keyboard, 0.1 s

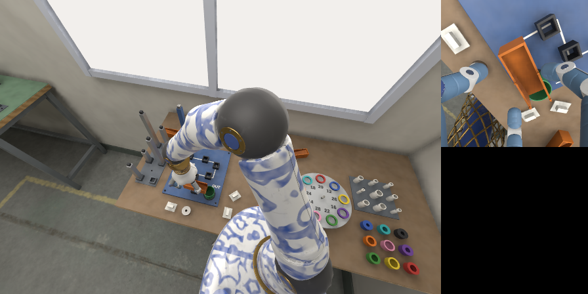R -128 682 289, 2 100 3, 96 -3 29, 66, tips 0 -41 146, 35 20 147, -35 20 147. Base. Camera 813, 0 82 57, 100 0 0

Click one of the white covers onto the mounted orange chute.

> a9 r3 s6 q2
